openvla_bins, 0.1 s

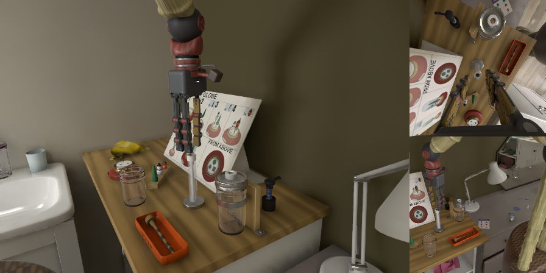R -36 12 680, 3 96 28, -56 24 -79, 41. Camera 382, -3 -96 -28

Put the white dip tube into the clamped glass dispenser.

128 132 129 128 128 128 70
